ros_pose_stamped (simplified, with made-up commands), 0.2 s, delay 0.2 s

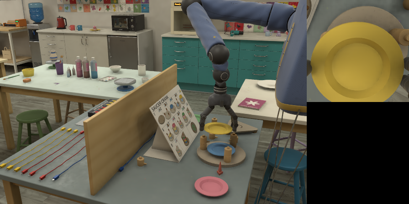R 419 68 156, 0 0 -100, -93 -37 0, 133, tips 0 -79 177, 15 76 178, -15 77 179. Base. Camera 228 1478 786, 33 -88 -34, -94 -34 -2
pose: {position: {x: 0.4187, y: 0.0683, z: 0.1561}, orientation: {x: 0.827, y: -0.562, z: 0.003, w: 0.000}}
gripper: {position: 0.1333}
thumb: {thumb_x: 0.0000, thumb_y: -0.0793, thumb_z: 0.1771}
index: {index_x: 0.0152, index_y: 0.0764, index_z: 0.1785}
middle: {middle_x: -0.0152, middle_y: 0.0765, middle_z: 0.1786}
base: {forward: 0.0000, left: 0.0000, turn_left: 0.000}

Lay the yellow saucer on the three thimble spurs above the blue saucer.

pose: {position: {x: 0.3962, y: 0.0664, z: 0.1192}, orientation: {x: 0.821, y: -0.571, z: 0.002, w: 0.001}}
gripper: {position: 0.1188}
thumb: {thumb_x: 0.0000, thumb_y: -0.0698, thumb_z: 0.1788}
index: {index_x: 0.0152, index_y: 0.0669, index_z: 0.1803}
middle: {middle_x: -0.0152, middle_y: 0.0696, middle_z: 0.1798}
base: {forward: 0.0002, left: -0.0001, turn_left: 0.000}
